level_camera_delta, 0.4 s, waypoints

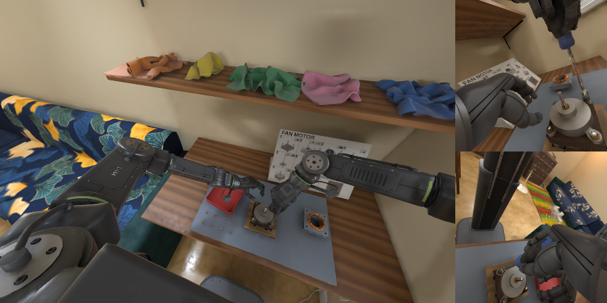R 180 506 222, 6 100 -2, -91 4 -42, 21, tips 13 21 105, 21 54 105, 5 56 105, -8 36 47, -18 35 43. L 128 601 323, 48 86 -18, -86 43 -26, 26, tips 12 -20 104, 20 -59 106, 5 -58 105, -8 -34 55, -18 -33 50. Base. Camera 752, 0 71 70, 100 0 0

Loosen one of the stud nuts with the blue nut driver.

R500497501500581500485t500511497i499494498m501494498r500499500l500500500 L500500499500500500501t500500500i500500499m500500500r500500500l500500499 B500500500
